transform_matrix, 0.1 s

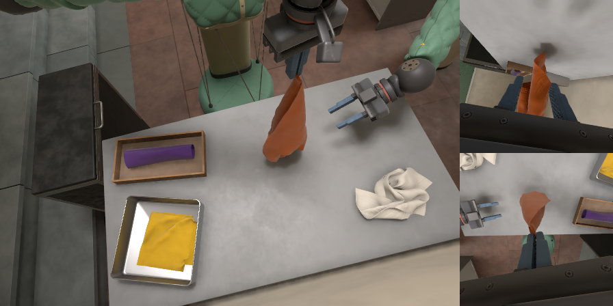R 745 34 439, -1 0 -100, 22 -97 0, 3. L 727 214 134, 7 -85 -52, 100 8 1, 45. Base. Camera 1028 -109 830, -36 -2 -93, 21 97 -10
right matrix: 0.975 0.223 -0.006 0.745 0.223 -0.975 -0.004 0.034 -0.006 0.002 -1.000 0.439; gripper: 0.003
left matrix: -0.029 0.997 0.074 0.727 0.523 0.078 -0.849 0.214 -0.852 0.014 -0.524 0.134; gripper: 0.045
base: 0.000 0.000 0.000

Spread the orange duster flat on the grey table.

right matrix: 0.998 0.068 0.001 0.745 0.068 -0.998 -0.004 0.033 0.001 0.004 -1.000 0.445; gripper: 0.006
left matrix: -0.040 0.993 0.108 0.719 0.491 0.113 -0.864 0.205 -0.870 0.019 -0.492 0.140
